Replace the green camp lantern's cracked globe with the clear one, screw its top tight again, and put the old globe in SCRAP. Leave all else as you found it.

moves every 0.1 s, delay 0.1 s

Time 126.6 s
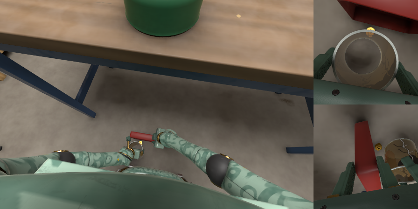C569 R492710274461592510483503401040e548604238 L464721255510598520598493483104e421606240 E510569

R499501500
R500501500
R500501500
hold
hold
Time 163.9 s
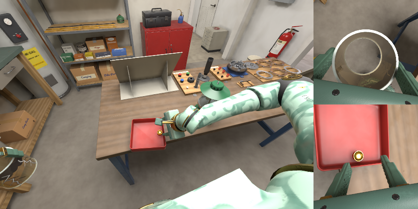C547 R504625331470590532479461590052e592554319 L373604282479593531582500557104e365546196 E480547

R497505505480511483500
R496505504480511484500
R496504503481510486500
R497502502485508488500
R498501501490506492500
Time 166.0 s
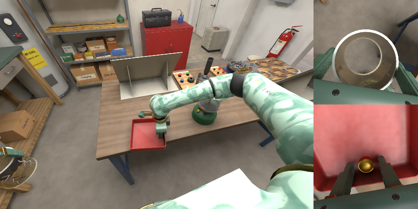C547 R502642332501600500491500600045e568556327 L373604282479593531582500557104e365545196 E480547

hold
hold
R501500499500500500469
hold
hold
R500499500
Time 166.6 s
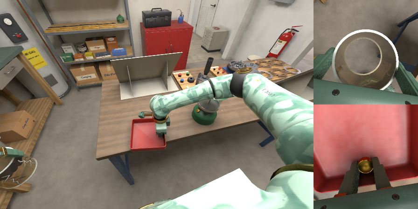C547 R502642332501600500491500600025e568557327 L373604282479593531582500557104e365545196 E480547

hold
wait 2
R500493500
R500485500
R502473501500501501500
R505462501
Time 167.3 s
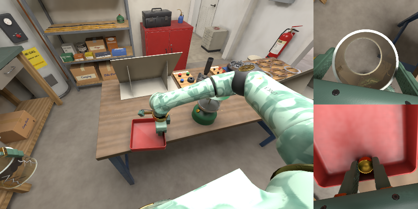C547 R503633332500600500492500600025e570553327 L373604282479593531582500557104e365546196 E480547

R512455505500502500500
R520454509500505499500
R528458513499506499500
R534462515499507499500e531474491
R538464516499508500500
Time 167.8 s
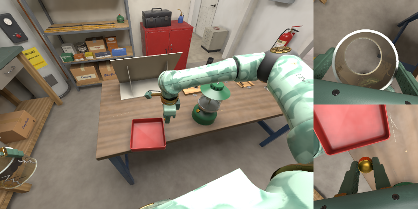C547 R514612338500600500501500600025e583538325 L373604282479593531582500557104e365545196 E480547

R538465517500509500500
R538465517500508499500
R538465517500508499500
R538465517499508499500
R539465517499509499500
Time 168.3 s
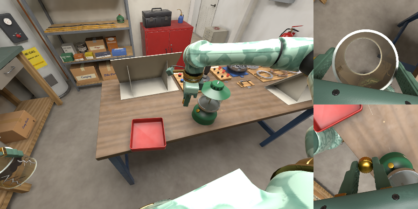C547 R535593347500600500516500599025e600530316 L373603282479593531582500557104e365545196 E480547

R538465517500509499500
R538465517500508499500
R538465517500508500500e514490486
R538468517500508500500e511491488
R539474517500508499500e509494490
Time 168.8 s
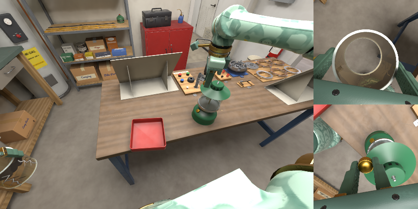C547 R555575356499600500531500595025e609526307 L373604282479593531582500557104e365546196 E480547

R536483516500507499500e507497492
R528491513500505499500
R519497508500503499500
R509499503
hold
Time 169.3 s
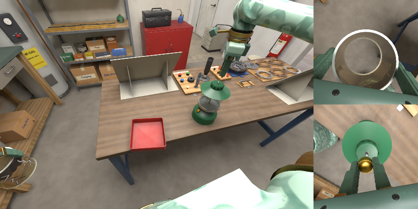C547 R568570362500600500539500592025e611525305 L373603282479593531582500557104e365545196 E480547

R500499499500500500500
hold
R500501500
R500507500
R500512500
R501514501
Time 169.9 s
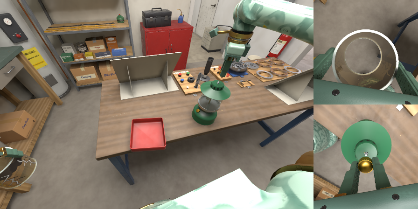C547 R568572362500600500539500592025e612526305 L373603282479593531582500557104e365545196 E480547

R501514501
R500508500
R500502499
hold
hold
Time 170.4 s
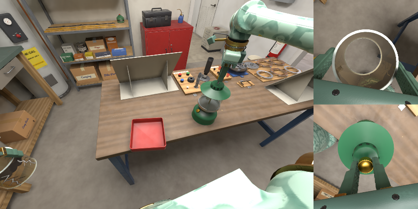C547 R568577362500600500539500592025e612527305 L373603282479593531582500557104e365545196 E480547

hold
R501501500
R501503500
R500505499
R500505499
R500505499
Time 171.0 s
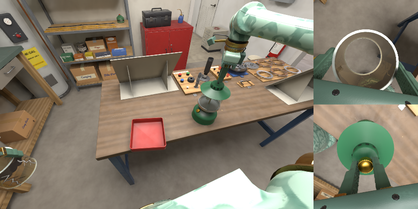C547 R568578362500600500539500592025e612528305 L373603282479593531582500557104e365545196 E480547

R500505500
R500506500
R500504500
hold
hold
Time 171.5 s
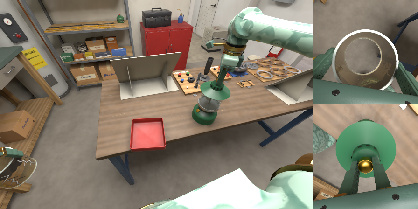C547 R568581362500600500539500592025e612529305 L373603282479593531582500557104e365545196 E480547

hold
R501501500500508500500
R501500500500518500500
R501500500500533500500
R501500500501547500500
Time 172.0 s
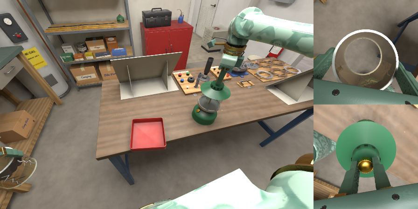C547 R568581362500600500570500572025e612529305 L373603282479593531582500557104e365545196 E480547

R501500500501554499500e500492498
R501500500500554499500
R501500500500555499500
R501500500500554499500
R501500500500554499500
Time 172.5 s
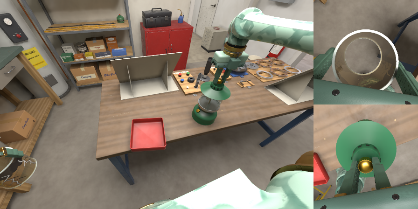C547 R568581362499600500597501477025e612526304 L373604282479593531582500557104e365545196 E480547

R501500500500555499500e499492499
R502500500500555499500
R502500500500555499500
R502500500500554499500
R502500500500554499500e500500500
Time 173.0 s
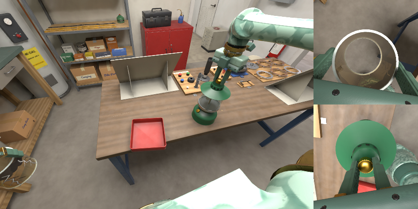C547 R568581362499600500540501408025e612523304 L373604282479593531582500557104e365545196 E480547

R502500500499554499500
R502500500499554499500
R502500499499554499500e499503502
R502500499499554499500
R502500499500554499500
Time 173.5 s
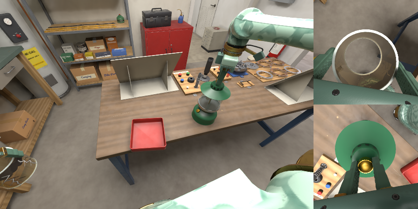C547 R568581362500600500434500425025e612524304 L373604282479593531582500557104e365545196 E480547

R502500499500554499500e500500500
R502500499500554500500
R502500499500555499500e500500500
R501500499500555499500
R501500499500555499500e500500500
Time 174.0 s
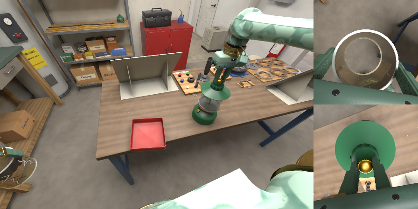C547 R568581362500600500402500517025e612523304 L373604282479593531582500557104e365545196 E480547

R501500499500555500500
R501500499500554500500
R501500499500553499500e500501500
R501500499500554500500
R501500499500555500500
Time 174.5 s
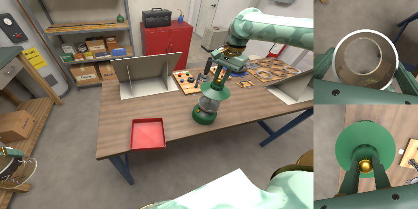C547 R568581362500600500455500589025e612523304 L373604282479593531582500557104e365545196 E480547

R501499499500550500500
R500498499500531500500
R500496499500511500500
hold
hold
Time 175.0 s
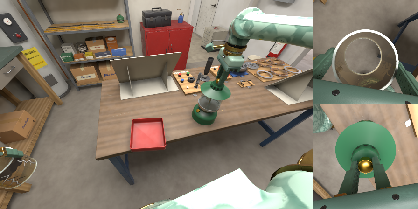C547 R568581362500600500502500600025e612522304 L373603282479593531582500557104e365545195 E480547

R500495499
hold
R500496499
R500497499
R500499499500500500511
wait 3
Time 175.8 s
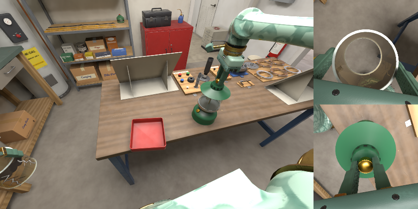C547 R568581362500600500502500600025e612522304 L373603282479593531582500557104e365545196 E480547

hold
R500500499
R501501500499496500500
R501500500499477500500
R500500500500456500500
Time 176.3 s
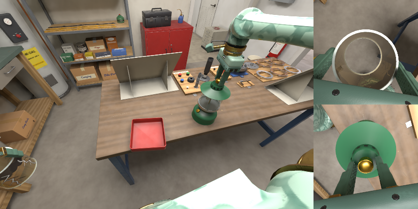C547 R568581362500600500478500598036e611522304 L373603282479593531582500557104e365545196 E480547

R500500499500447500500
R501500499500445500500
R501500499500446500500
R500500499500445501500
R500499500500445501500
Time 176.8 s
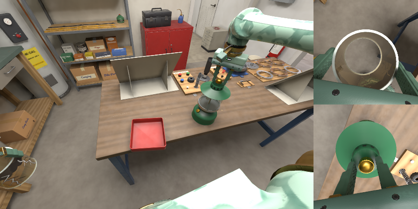C547 R568581362500600500405500530036e612526304 L373603282479593531582500557104e365545196 E480547

R500499500500445500500
R501500499500445500500e500501500
R500500499499445500500
R500499500500446500500
R500500500500446500500
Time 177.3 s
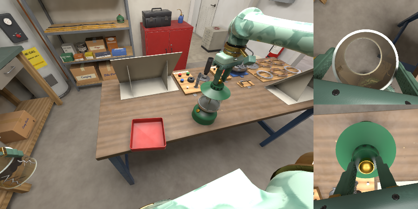C547 R568581362500600500426500433036e612528305 L373603282479593531582500557104e365545196 E480547

R501500499500445500500
R500500499500445501500
R500500500500445500500
R500499500500445500500
R500499500500446500500
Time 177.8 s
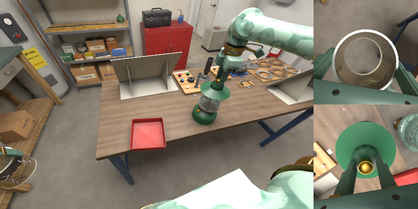C547 R568581362500600500520500402036e612531305 L373603282479593531582500557104e365545196 E480547

R501500499500446500500e501501500
R501500499500445500500
R500499500500445501500
R500500500499445501500
R500500500500445500500
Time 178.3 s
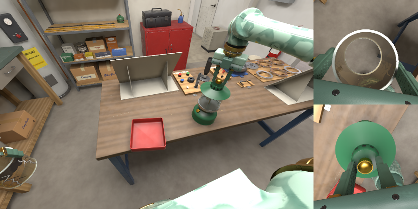C547 R568581362500600500591500458036e612533305 L373604282479593531582500557104e365545196 E480547

R500500499500445500500
R501499499500449500500
R500499500500468501500
R500500500500489501500
hold
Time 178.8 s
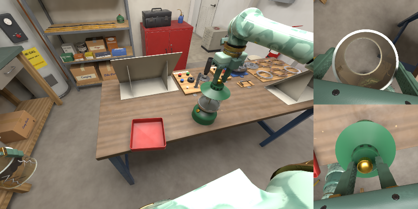C547 R568581362500600500596500527036e612536305 L373604282479593531582500557104e365545196 E480547

R501499499500500500478
hold
hold
R501499500
R501499500500504500500
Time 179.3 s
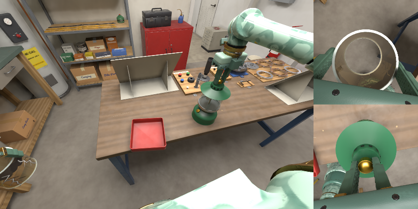C547 R568581362500600500596500527025e612535305 L373604282479593531582500557104e365545196 E480547

R501499500500524499500
R501499500500545499500
R501499500501553499500e501493499
R501499500501555499500
R502499500500555499500
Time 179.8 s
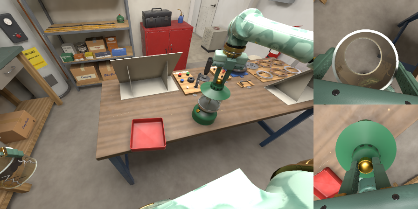C547 R568581362500600500589500453025e613534305 L373604282479593531582500557104e365546196 E480547

R502499500500555499500
R502499500500555499500
R502499500500556499500
R502499499500555499500e499493500 Le500500501
R501499499500555499500
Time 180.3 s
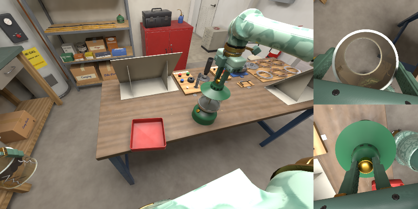C547 R568581362499600501504501400025e613531305 L373604282479593531582500557104e365545196 E480547

R501499499499554499500
R502499499499555499500
R502499499500555499500
R501500499500555499500
R501500499500554500500e499492499
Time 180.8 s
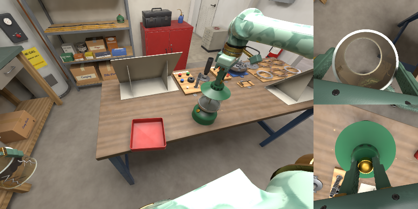C547 R568581362500600500411500455025e613529305 L373604282479593531582500557104e365545196 E480547

R501499499500555500500
R501499499500555499500
R501499499500555499500
R501499499500555499500
R501499499500554499500
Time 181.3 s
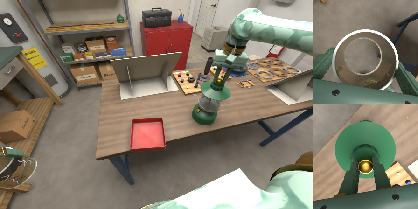C547 R568581362500600500411500545025e612526304 L373604282479593531582500557104e365545196 E480547

R501499499500555499500
R501499499500555499500
R501499499500555499500e498491500
R501499499500551499500
R501499499500532499500
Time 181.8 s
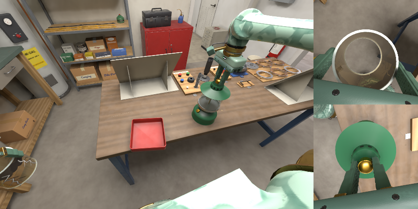C547 R568582362500600500492500600025e612523304 L373604282479593531582500557104e365545196 E480547

hold
hold
R500499499500500500500
hold
R501499499500500500511
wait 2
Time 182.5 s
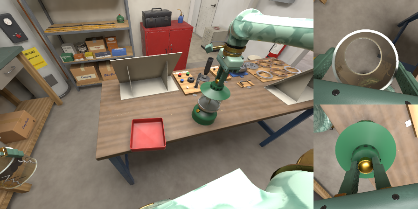C547 R568581362500600500502500600036e612523304 L373604282479593531582500557104e365545196 E480547

R500500500
R500500500500496500500
R500500500500477500500
R500500499499456500500
R500500499499447500500
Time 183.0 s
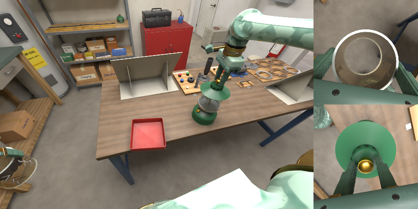C547 R568582362500600500478500597036e612524304 L373604282479593531582500557104e365545196 E480547

R500499500500446501500
R501499500500445501500
R501500499500445500500
R500500499500445500500
R500500500500445500500e500502500
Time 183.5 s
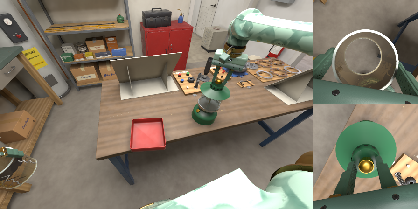C547 R568581362500600500405500530036e612528305 L373604282479593531582500557104e365545196 E480547

R501500500500445500500
R500499500500445500500
R500499499499446500500
R500500499499445500500
R500500500500445501500
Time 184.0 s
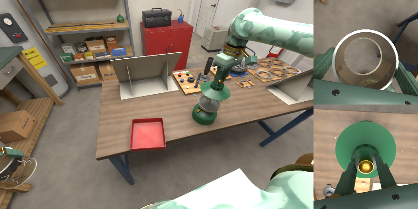C547 R568581362500600500426500433036e612529305 L373603282479593531582500557104e365545196 E480547

R501500500500446501500
R501500499500445500500
R500500499500445500500e500502501
R500499500500445500500
R500499500500445500500
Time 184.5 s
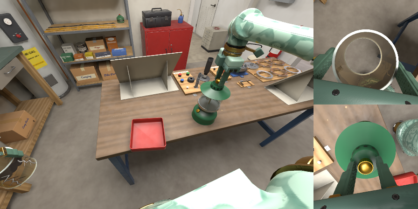C547 R568581362500600500520500402036e612532305 L373604282479593531582500557104e365545196 E480547

R500500500500445501500
R500500500500445501500
R501500499500445500500
R500499499500445500500e501501499
R500499500500445501500
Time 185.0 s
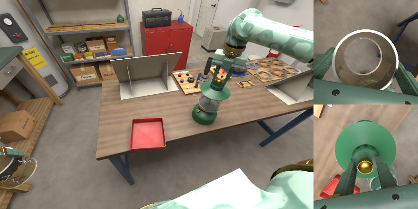C547 R568581362500600500597500478036e612534305 L373604282479593531582500557104e365545196 E480547

R500499500500449501500
R501500499500468500500
hold
hold
R500500500500500500478
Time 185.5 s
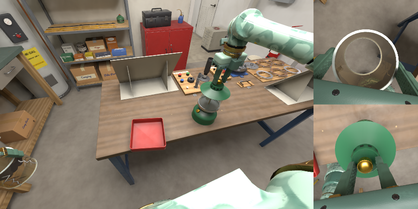C547 R568581362500600500596500527036e612535305 L373604282479593531582500557104e365545196 E480547

hold
hold
hold
R501500500500505500500
R501500500500524500500
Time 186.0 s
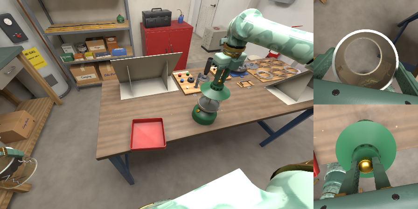C547 R568581362500600500597500525024e612535305 L373604282479593531582500557104e365545196 E480547

R501500500500544500500
R501500500500553499500
R501500500500554499500
R501500500500554499500
R502500500500555499500e501493500
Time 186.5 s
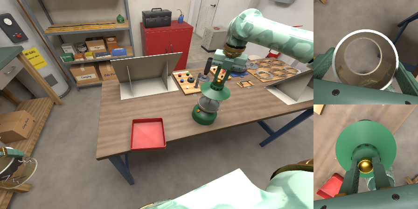C547 R568581362499600500577500436024e613534305 L373604282479593531582500557104e365545196 E480547

R502500500500555499500
R502500500500555499500
R502500500500554499500
R502500500500555499500
R502500499500555499500
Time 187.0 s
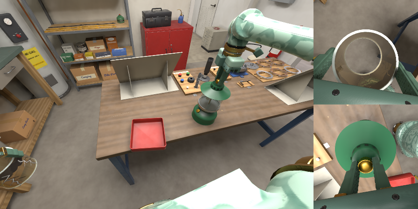C547 R568581362499600500473500404024e613531305 L373604282479593531582500557104e365545196 E480547

R502500499499554499500e498493500
R502500499499554499500
R501500499500555499500
R501500499500555499500
R501500499500555499500
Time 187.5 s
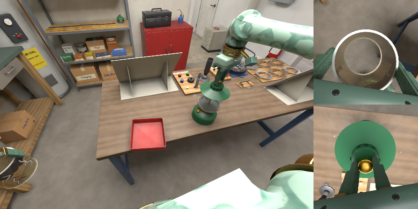C547 R568582362500600500406500465024e612529305 L373604282479593531582500557104e365546196 E480547

R501500499500555499500
R501500499500555499500e499493499
R501500499500554499500
R501500499500554499500
R501500499500554499500
